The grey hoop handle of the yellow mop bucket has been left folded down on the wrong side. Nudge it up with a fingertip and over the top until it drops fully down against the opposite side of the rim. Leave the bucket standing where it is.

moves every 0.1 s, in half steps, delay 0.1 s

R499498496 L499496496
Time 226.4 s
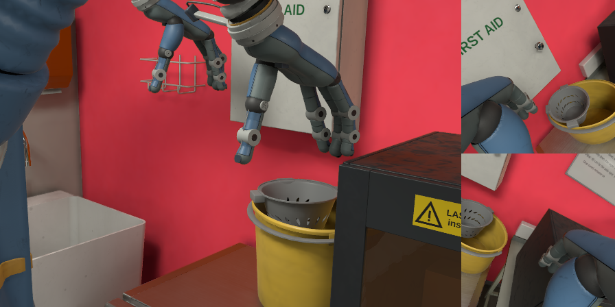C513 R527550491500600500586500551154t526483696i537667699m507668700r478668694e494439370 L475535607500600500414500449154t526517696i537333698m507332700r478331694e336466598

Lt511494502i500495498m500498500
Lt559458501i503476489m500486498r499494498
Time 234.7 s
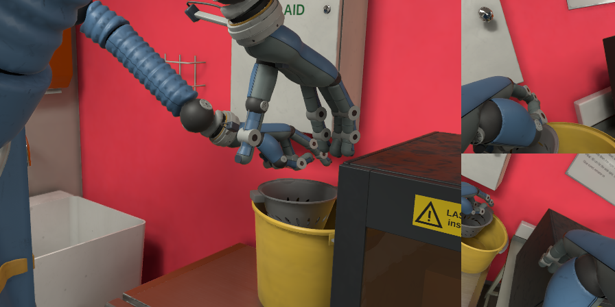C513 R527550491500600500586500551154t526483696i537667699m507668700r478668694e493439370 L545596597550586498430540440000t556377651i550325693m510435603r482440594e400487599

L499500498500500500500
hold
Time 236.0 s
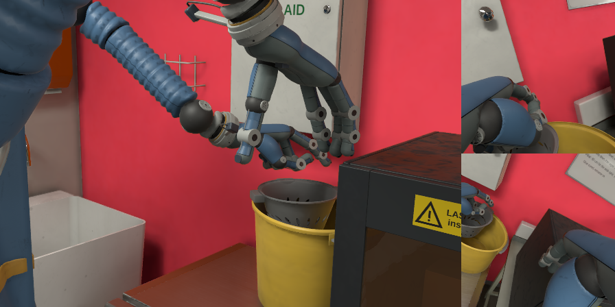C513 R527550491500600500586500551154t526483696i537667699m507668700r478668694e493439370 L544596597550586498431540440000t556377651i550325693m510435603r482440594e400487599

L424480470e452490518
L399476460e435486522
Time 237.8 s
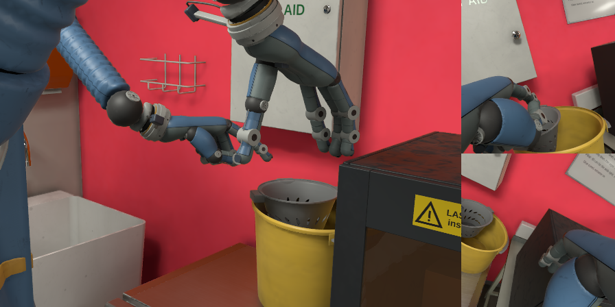C513 R527550491500600500586500551154t526483696i537667699m507668700r478668694e494439371 L504590582550586498431540440000t556377651i550325693m510435603r482440594e370481607

hold
hold
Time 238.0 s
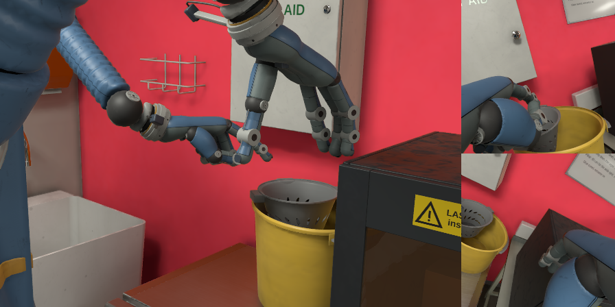C513 R527550491500600500586500551154t526483696i537667699m507668700r478668694e494439371 L504590582550586498431540440000t556377651i550325693m510435603r482440594e370481607

hold
hold
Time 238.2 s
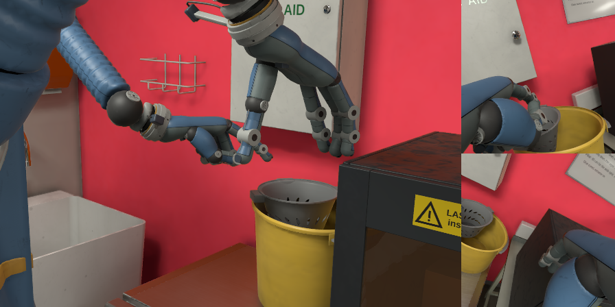C513 R527550491500600500586500551154t526483696i537667699m507668700r478668694e494439371 L504590582550586498431540440000t556377651i550325693m510435603r482440594e370481607

done
